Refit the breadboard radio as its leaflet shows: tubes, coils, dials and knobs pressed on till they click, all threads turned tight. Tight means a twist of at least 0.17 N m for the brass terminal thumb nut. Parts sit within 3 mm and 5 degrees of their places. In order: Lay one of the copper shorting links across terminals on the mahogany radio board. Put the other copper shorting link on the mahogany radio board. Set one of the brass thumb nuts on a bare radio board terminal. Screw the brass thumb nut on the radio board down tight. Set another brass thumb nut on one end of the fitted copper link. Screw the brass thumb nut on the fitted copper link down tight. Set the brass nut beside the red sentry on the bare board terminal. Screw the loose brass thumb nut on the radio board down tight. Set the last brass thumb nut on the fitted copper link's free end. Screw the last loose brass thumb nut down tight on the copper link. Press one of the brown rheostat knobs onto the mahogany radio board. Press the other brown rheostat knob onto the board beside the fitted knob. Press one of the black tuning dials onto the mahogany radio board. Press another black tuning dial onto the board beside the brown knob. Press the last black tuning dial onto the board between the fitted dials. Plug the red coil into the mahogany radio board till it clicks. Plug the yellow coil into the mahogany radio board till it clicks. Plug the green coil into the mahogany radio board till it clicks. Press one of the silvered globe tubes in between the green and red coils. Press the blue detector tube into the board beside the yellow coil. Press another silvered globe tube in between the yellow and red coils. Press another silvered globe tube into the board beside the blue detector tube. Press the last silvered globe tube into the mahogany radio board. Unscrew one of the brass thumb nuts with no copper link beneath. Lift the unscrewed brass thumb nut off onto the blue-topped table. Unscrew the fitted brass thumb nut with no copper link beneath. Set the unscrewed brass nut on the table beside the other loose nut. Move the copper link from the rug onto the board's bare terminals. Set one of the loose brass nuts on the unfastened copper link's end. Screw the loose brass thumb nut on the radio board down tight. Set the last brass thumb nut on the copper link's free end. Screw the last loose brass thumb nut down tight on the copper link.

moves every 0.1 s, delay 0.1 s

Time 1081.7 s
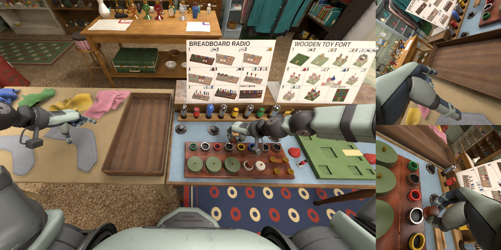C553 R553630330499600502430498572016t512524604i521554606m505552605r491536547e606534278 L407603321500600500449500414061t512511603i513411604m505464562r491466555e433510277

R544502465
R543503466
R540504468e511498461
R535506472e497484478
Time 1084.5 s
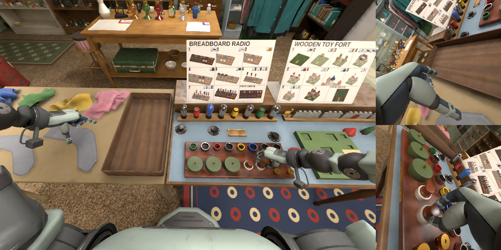C553 R580642309493600500430495571015t511525604i517554605m506552605r491536547e618536260 L407604321500600500449500414061t512511603i513411604m505464562r491466555e433510277

R503511495
hold
R503509495
R502504496
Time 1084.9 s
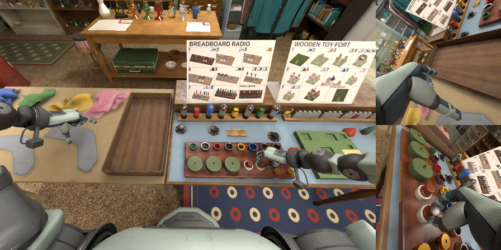C553 R580642310493600501430494572015t512526603i521554605m507552604r491536547e619537261 L407604321500600500449500414061t512511603i513411604m505464562r491466555e433511277

R501498497
R501496498
R500495498i496481493m497484492
R500494498
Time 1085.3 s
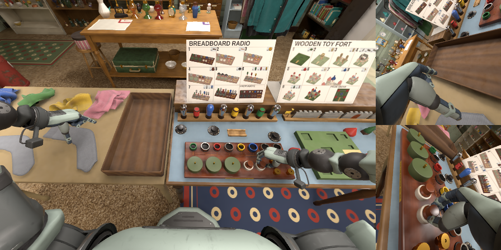C553 R580642309493600500431496572015t512526603i521554606m507553605r491536547e618536260 L407603321499600500449500414061t512511603i513411604m505464562r491466555e433510276

R501495498
Ri498479492
hold
Rt505523491i499483494m501488494
Rt501508498i498494499m501496499
R500497499t499500500i499500500m500501500
